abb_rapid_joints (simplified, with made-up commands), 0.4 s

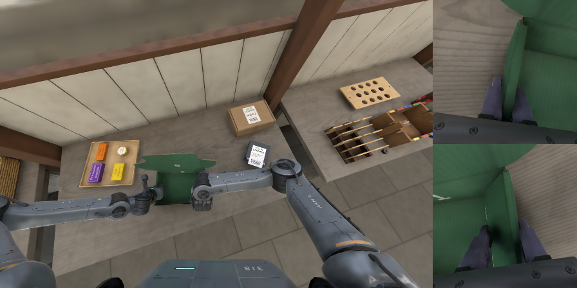R joints 49 3 -101 97 -73 -65 -5, 293 75 52, 39 10 -91, 7 -99 -8, 43. L joints 62 66 -133 122 2 -52 -72, 285 305 28, 40 3 -92, 6 -100 0, 14. Torso joints 774. Base. Head 0 69. Camera 216 0 841, 36 0 -93, 0 -100 0
T_ROB_R: MoveAbsJ [49.2,2.8,-101.4,97.1,-73.4,-65.5,-4.8], v10, fine, tool0;
T_ROB_R: g_MoveTo 42.7;
T_ROB_L: MoveAbsJ [62.4,65.9,-133.2,121.9,1.8,-51.8,-72.0], v10, fine, tool0;
T_ROB_L: g_MoveTo 14.1;
Set_torso [773.6];
Set_base [0.0,0.0,0.0];
Set_head [0.0,68.8];

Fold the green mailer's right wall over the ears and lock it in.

T_ROB_R: MoveAbsJ [47.6,0.8,-102.4,92.1,-75.9,-66.4,-4.7], v60, fine, tool0;
T_ROB_R: g_MoveTo 21.7;
T_ROB_L: MoveAbsJ [62.2,65.7,-133.3,121.9,2.8,-52.0,-72.4], v10, fine, tool0;
T_ROB_L: g_MoveTo 11.0;
